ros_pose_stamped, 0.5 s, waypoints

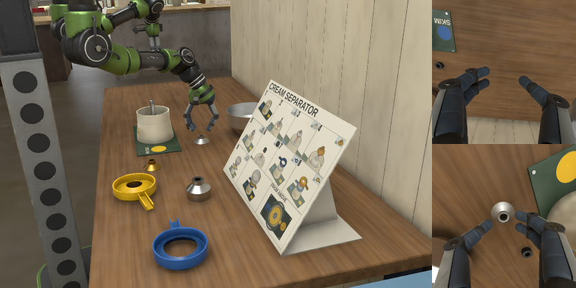R 400 -143 59, -6 4 -100, -84 53 7, 38, tips 0 -28 146, 12 27 147, -12 27 147. L 401 321 232, 0 0 -100, 19 98 0, 50, tips 0 34 145, 12 -32 147, -12 -32 147. Base. Camera -115 -1362 545, 39 84 -39, 90 -44 -4
right_pose: {position: {x: 0.4004, y: -0.1428, z: 0.0586}, orientation: {x: 0.483, y: -0.875, z: -0.031, w: 0.018}}
right_gripper: {position: 0.0376}
right_thumb: {thumb_x: 0.0000, thumb_y: -0.0279, thumb_z: 0.1457}
right_index: {index_x: 0.0115, index_y: 0.0269, index_z: 0.1469}
right_middle: {middle_x: -0.0115, middle_y: 0.0267, middle_z: 0.1466}
left_pose: {position: {x: 0.4009, y: 0.3209, z: 0.2322}, orientation: {x: -0.096, y: -0.995, z: 0.000, w: 0.001}}
left_gripper: {position: 0.0496}
left_thumb: {thumb_x: 0.0000, thumb_y: 0.0343, thumb_z: 0.1454}
left_index: {index_x: 0.0115, index_y: -0.0324, index_z: 0.1466}
left_middle: {middle_x: -0.0115, middle_y: -0.0324, middle_z: 0.1466}
base: {forward: 0.0000, left: 0.0000, turn_left: 0.000}

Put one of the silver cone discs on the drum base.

right_pose: {position: {x: 0.4021, y: -0.1404, z: 0.0359}, orientation: {x: 0.485, y: -0.874, z: -0.030, w: 0.018}}
right_gripper: {position: 0.0374}
right_thumb: {thumb_x: 0.0000, thumb_y: -0.0280, thumb_z: 0.1456}
right_index: {index_x: 0.0115, index_y: 0.0271, index_z: 0.1471}
right_middle: {middle_x: -0.0115, middle_y: 0.0268, middle_z: 0.1465}
left_pose: {position: {x: 0.4012, y: 0.3207, z: 0.2321}, orientation: {x: -0.096, y: -0.995, z: 0.000, w: 0.001}}
left_gripper: {position: 0.0501}
left_thumb: {thumb_x: 0.0000, thumb_y: 0.0346, thumb_z: 0.1455}
left_index: {index_x: 0.0115, index_y: -0.0335, index_z: 0.1468}
left_middle: {middle_x: -0.0115, middle_y: -0.0335, middle_z: 0.1468}
base: {forward: 0.0001, left: 0.0001, turn_left: 0.000}
